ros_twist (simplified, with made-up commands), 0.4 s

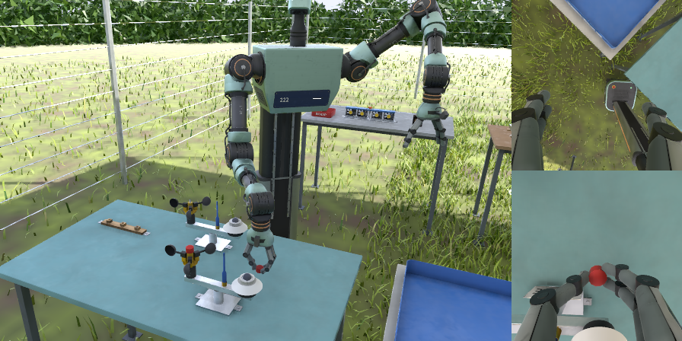R 489 -272 88, 0 0 -100, 56 83 0, 15, tips 0 -17 145, 12 15 147, -12 15 147. L 411 362 452, 0 0 -100, 0 -100 0, 126, tips 0 75 145, 12 -74 147, -12 -74 147. Base. Camera 1600 -626 885, -89 27 -36, 28 96 2

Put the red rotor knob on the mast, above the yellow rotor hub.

right_twist: {linear: {x: 0.000, y: 0.000, z: 0.001}, angular: {x: 0.01, y: 0.00, z: 0.00}}
right_gripper: {position: 0.001}
right_thumb: {thumb_x: 0.000, thumb_y: 0.000, thumb_z: 0.000}
right_index: {index_x: 0.000, index_y: 0.000, index_z: 0.000}
right_middle: {middle_x: 0.000, middle_y: 0.000, middle_z: 0.000}
left_twist: {linear: {x: 0.002, y: 0.002, z: -0.001}, angular: {x: 0.00, y: 0.00, z: 0.00}}
left_gripper: {position: 0.126}
left_thumb: {thumb_x: 0.000, thumb_y: 0.000, thumb_z: 0.000}
left_index: {index_x: 0.000, index_y: 0.000, index_z: 0.000}
left_middle: {middle_x: 0.000, middle_y: 0.000, middle_z: 0.000}
cmd_vel: {linear: {x: -0.039, y: -0.008}, angular: {z: -0.270}}
